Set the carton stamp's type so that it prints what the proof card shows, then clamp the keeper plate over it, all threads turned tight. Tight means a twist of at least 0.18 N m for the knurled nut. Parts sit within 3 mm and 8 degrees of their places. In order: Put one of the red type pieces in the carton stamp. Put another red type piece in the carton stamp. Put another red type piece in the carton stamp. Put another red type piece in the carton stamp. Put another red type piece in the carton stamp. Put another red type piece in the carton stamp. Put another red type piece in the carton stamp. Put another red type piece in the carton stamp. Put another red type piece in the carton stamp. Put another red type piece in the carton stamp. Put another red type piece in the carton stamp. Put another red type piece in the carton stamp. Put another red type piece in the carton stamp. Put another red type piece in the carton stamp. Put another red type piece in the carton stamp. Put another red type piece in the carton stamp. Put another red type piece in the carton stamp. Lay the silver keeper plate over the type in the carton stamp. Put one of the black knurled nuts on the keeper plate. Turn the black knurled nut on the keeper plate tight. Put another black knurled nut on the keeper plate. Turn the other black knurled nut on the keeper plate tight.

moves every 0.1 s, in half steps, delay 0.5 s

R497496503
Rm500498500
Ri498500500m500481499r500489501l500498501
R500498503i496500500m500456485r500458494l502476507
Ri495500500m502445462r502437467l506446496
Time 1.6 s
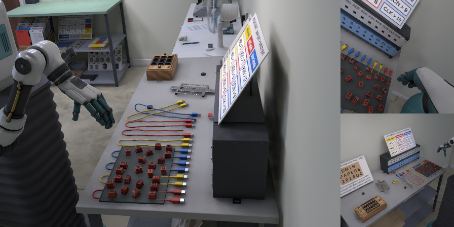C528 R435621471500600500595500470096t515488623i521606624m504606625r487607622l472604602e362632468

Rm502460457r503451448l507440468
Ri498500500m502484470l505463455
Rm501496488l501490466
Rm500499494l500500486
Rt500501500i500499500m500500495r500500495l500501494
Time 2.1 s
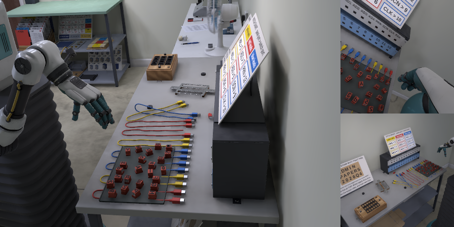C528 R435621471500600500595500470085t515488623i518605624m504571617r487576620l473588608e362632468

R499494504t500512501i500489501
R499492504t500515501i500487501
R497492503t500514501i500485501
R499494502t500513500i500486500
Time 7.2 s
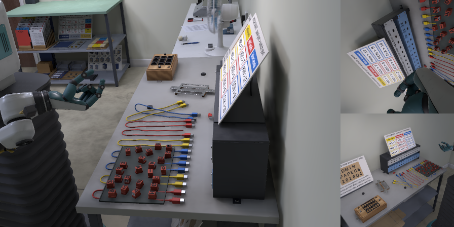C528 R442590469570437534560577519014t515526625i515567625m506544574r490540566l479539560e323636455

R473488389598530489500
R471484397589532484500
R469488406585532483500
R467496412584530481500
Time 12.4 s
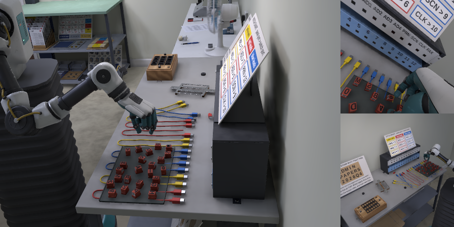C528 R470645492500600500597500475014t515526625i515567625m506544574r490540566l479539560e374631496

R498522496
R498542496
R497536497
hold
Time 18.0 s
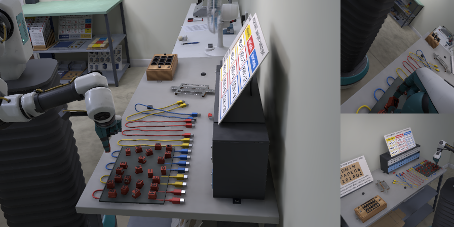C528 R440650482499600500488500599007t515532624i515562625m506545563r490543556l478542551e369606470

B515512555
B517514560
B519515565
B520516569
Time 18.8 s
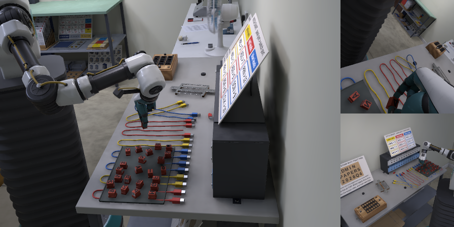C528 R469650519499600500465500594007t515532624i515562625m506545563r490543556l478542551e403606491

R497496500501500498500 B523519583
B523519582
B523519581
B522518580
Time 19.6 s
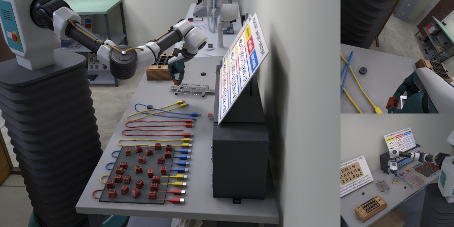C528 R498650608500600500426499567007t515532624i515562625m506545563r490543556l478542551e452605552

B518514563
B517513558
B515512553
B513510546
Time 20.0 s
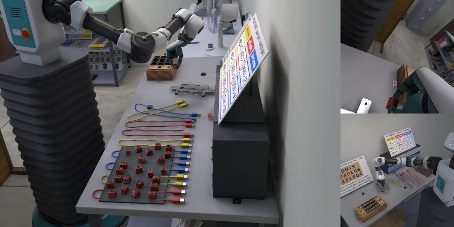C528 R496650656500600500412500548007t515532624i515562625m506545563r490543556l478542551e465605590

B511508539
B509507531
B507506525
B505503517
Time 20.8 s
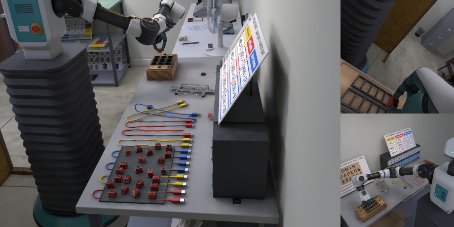C528 R475650718500600500401500517007t515532624i515562625m506545563r490543556l478542551e466605647

hold
hold
hold
hold
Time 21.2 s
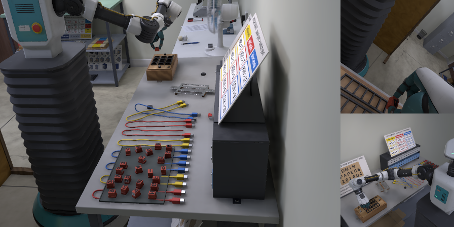C528 R473650721499600500401499514007t515532624i515562625m506545563r490543556l478542551e466605649

hold
R495514496
R493532496
R493538496
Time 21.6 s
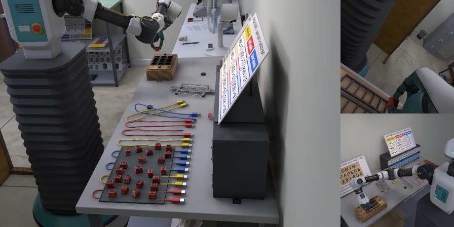C528 R472650721500600500401500514007t515532624i515562625m506545563r490543556l478542551e466605649

R496530499
R497516500
R497504500
hold
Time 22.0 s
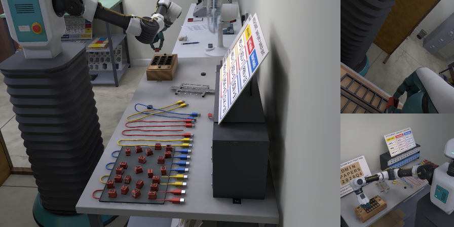C528 R472653721500600500401500514007t515532624i515562625m506545563r490543556l478542551e466606649

hold
R498500499498502499500
R498504499
R496508499
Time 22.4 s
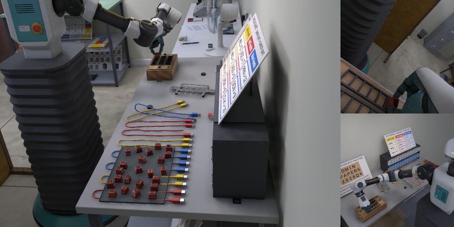C528 R472658721499600500401499514007t515532624i515562625m506545563r490543556l478542551e463610649

R496508499
hold
R498500499
hold
hold
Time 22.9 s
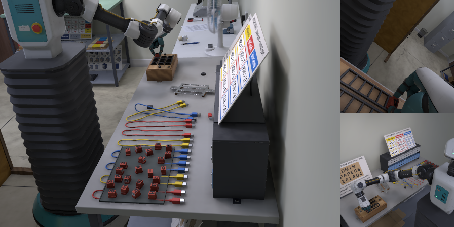C528 R472660721500600499401500515007t515532624i515562625m506545563r490543556l478542551e463610650

Rt501504499i501496499
Rt501500500i500499500
Rt500498500i500502500
Rt500496500i500503500
Rt500497500
hold
Rt500499500i500501500m500499503r500499502l500499502
hold
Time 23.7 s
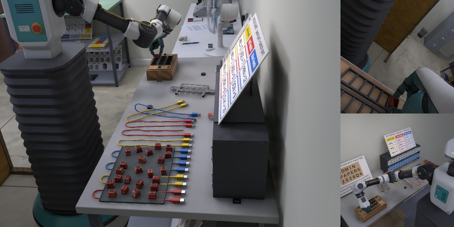C528 R472661721500600500401500515009t515530624i515563625m506545563r490543556l478542551e463611650

R497480500m500500502
R497450500m500500501r500500501
R496436505500510500500m500499503r500499504l500500502
R493450512500526500500t500499500m500498504r500499504l500500503
R489474522500548500500i499501500m500499504r500500504l501498505
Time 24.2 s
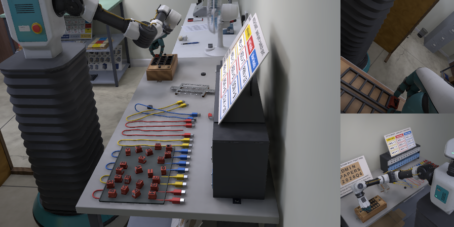C528 R472661721500600499401500515012t515528624i515566625m506544565r490542557l478541552e463611650

R484490534502570501500m500499503r500501503l501499504
R481494541502584501500m500500502r500500502l500500502
R481496544500588500500m500500502r500500502l500500502
R481498544501586498500m500500502
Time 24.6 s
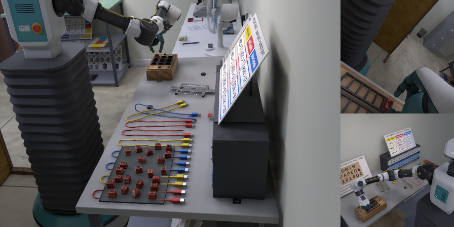C528 R472653721500600499402500517013t515527624i516566625m507544567r490541559l478541553e465607648

R481498541503580500500r500499502
R481498541503576500500m500501502
R481498541503576500500
R482498543503580500500
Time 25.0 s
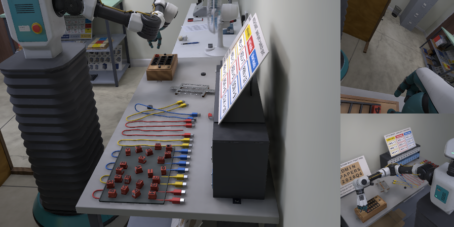C528 R469651727500600499418500557013t515527624i515567625m507542571r490541564l478540558e469598640

R482496543501580498500
R482498543501580498500
R481498544500580497500
R482498543498582499500
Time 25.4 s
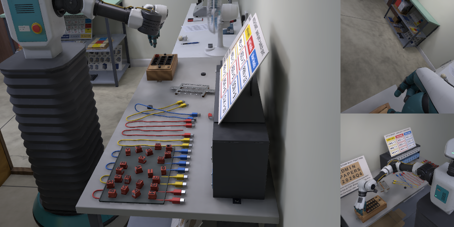C528 R466651736499600499468501595013t515527624i515568625m507542573r490540566l478539559e468600635

R480498543498584499500
R481498541498584499500
R479498537497576497500
R481498529497558497500
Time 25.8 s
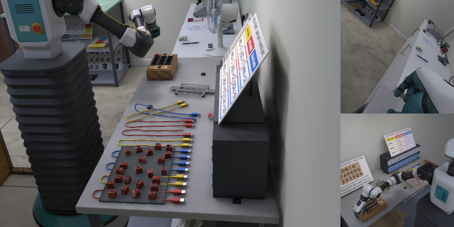C528 R463650745499600501522499597013t515527624i515567625m507543574r490540566l478539559e448629647

R487498518497536497500
R495498506498518499500
hold
hold
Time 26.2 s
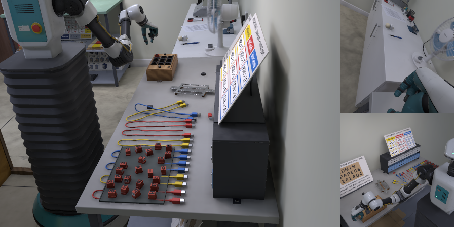C528 R460650754499600501572500570013t515527624i515567625m507543574r490540566l478539559e421640670

hold
hold
B498499497
B493498491
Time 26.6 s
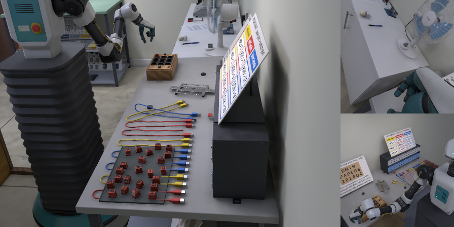C528 R458651757500600500586500551013t515527624i515567625m507543574r490540566l478539559e415640677

B487496483
B481493475
B475491467
B469489460
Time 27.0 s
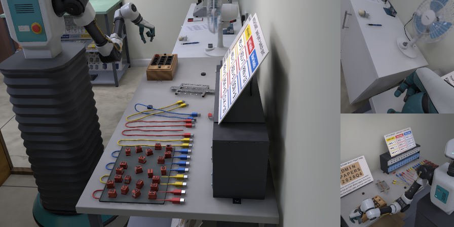C528 R458651757500600500586500551013t515527624i515567625m507543574r490540566l478539559e415640677

B463488453
B459487447
B455486441
B451485436
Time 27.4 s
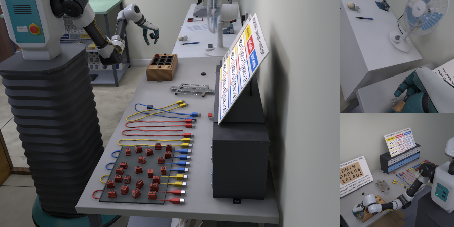C528 R468651740500600500589500545013t515527624i515567625m507543574r490540566l478539559e419640663

B448485433
B445484429
B444483427
B442483425
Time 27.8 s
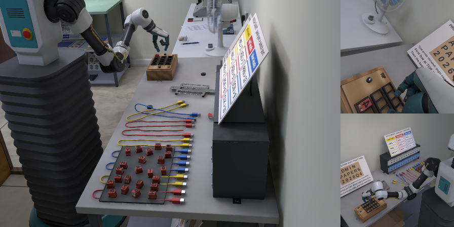C528 R482651707500600500595500532013t515527624i515567625m507543574r490540566l478539559e422640642

B441483424
B442483424
B444483427
B445483429
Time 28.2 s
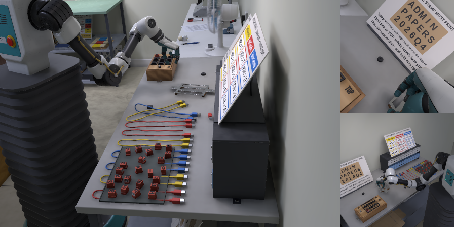C528 R494651653500600500599500512013t515527624i515567625m507543574r490540566l478539559e422640603

B447484431
B450485435
B454486441
B458487446
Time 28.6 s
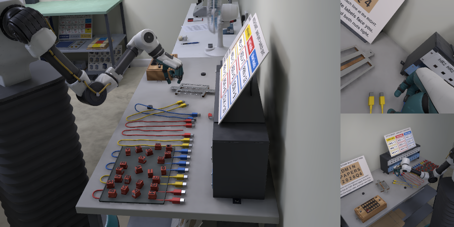C528 R493650586500600500599500486013t515527624i515567625m507543574r490540566l478539559e409640552

B464488452
B469490458
B475492466
B480493474
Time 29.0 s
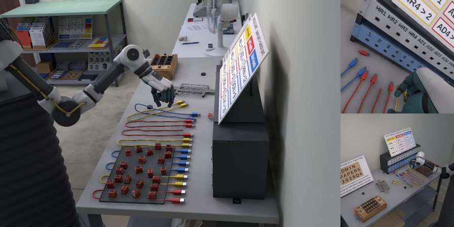C528 R481650535500600500594500467013t515527624i515567625m507543574r490540566l478539559e392640518

B486495482
B492497490
hold
hold
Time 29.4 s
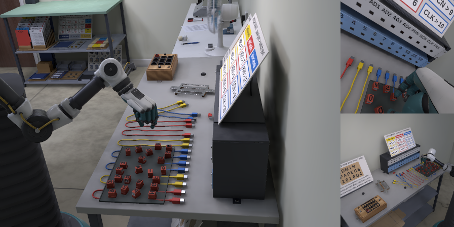C528 R468650507500600501590500456013t515527624i515567625m507543574r490540566l478539559e380640502

hold
hold
hold
hold
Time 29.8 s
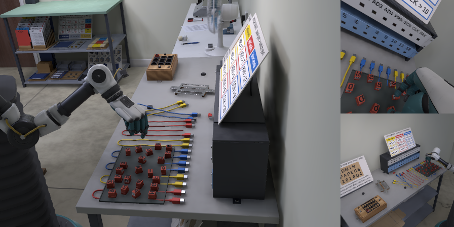C528 R463650496500600500587500452013t515527624i515567625m507543574r490540566l478539559e372640493

R497516500
R499540502
R499572502
R500586500
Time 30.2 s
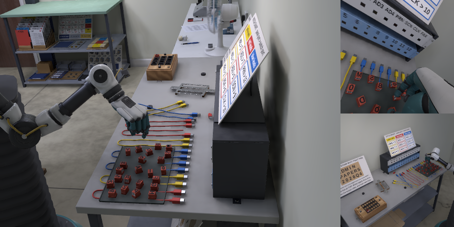C528 R463651496500600500588500452013t515527624i515567625m507543574r490540566l478539559e372640493

R498580499
R497560500
R499538502
R497524503
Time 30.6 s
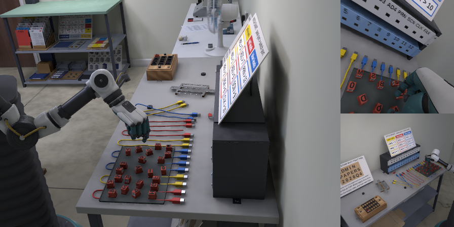C528 R463656496500600500588500452013t515527624i515567625m507543574r490540566l478539559e371641493

hold
R497500500
hold
hold
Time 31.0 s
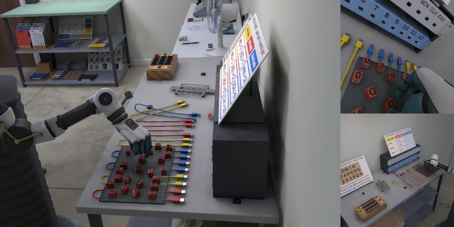C528 R464672496500600500588500452013t515527624i515567625m507543574r490540566l478539559e366643493

hold
hold
hold
R499496502
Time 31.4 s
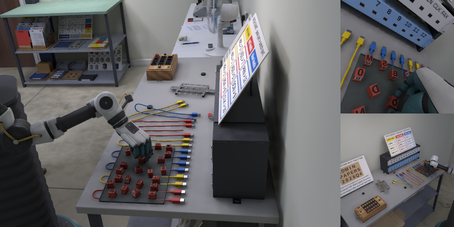C528 R464674496500600500588500452013t515527624i515567625m507543574r490540566l478539559e365644493

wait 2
R499496502t500504500i500495500
hold
Rt500504500i501495500
Rt500504500i501495500
Rt501500500i500498500
Rt500504499i500495498m500501499r500500499l501500499
Rt501508498i501492497m500500497r500500497l501500497
hold
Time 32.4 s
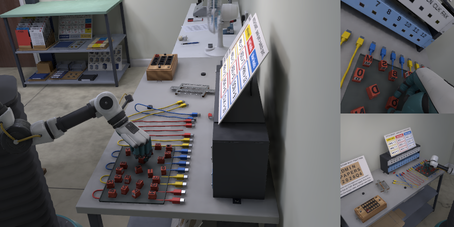C528 R464674496500600500588500452009t515530624i515564625m507543574r490540566l478539559e365644493

R499482502t500509498i501493498m500500497r500500497l501500497
R499454502m500500497r500500497l500500498
R497416497500494500500m500500497r500500497l500500498
R494386495500484500500t501508498i501492498m500500497r500500497l500500498
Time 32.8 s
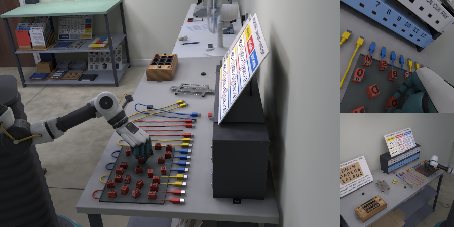C528 R464674496500600500588500452007t515530624i515562625m507544573r490540566l479539559e365644493

R488392487500464500500
R484426476500440500500m500500497r500501497l500501498
R479464466500422500500
R476486464500412500500m500500497l500501498
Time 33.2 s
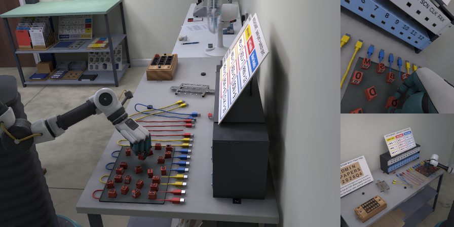C528 R464669496500600500588500452006t515531624i515561625m507544569r491540561l479540555e366643493

R473494467500408500500m500501498r499501499
R472496468502408501500
R473496470502410501500
R476496469503412500500m499501499r500501499l500501499
